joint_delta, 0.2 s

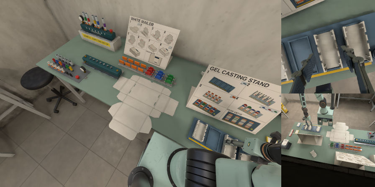R joints 77 25 26 143 -8 8 -44, 262 -235 71, 21 0 -98, -4 -100 -1, 67. Torso joints 402. Base. Camera -21 167 702, 45 25 -86, 48 -88 0

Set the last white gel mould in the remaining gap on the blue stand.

R545437588478536588487503 B500500500
